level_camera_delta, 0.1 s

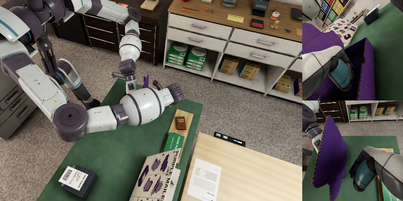R 13 907 596, -65 74 -18, 43 56 71, 0, tips 30 54 100, 26 59 153, 8 54 93. L -79 1018 704, 19 97 -18, -20 21 96, 0, tips 30 -54 100, 26 -60 154, 8 -54 93. Base. Camera 1879, 2 81 59, 100 -3 0

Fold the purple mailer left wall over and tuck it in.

R488501467503519501500t500501500i500501500m500500500 L500507502501500500500t501499500i501503499m500500501 B500500500
